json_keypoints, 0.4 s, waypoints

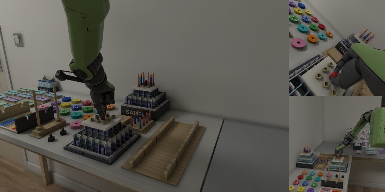R 370 -352 113, 8 0 -100, 97 25 8, 2, tips 15 35 124, 16 60 125, 7 45 63, -10 44 55. Base. Camera -161 -729 367, 88 37 -29, 39 -92 0
{"arm": {"points": [360.5, -351.7, 232.2, 359.1, -354.4, 111.7, 380.8, -348.9, 113.4], "thumb": [15.1, 34.8, 124.2], "index": [16.3, 59.8, 125.4], "middle": [6.6, 44.8, 62.7], "ring": [-10.2, 43.5, 55.5]}, "base": [0.0, 0.0, 0.000]}

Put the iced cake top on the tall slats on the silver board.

{"arm": {"points": [360.7, -351.6, 232.1, 356.7, -355.0, 111.4, 383.8, -348.1, 113.5], "thumb": [15.0, 31.3, 124.4], "index": [16.0, 63.2, 125.7], "middle": [6.6, 43.3, 65.7], "ring": [-10.2, 42.5, 59.0]}}
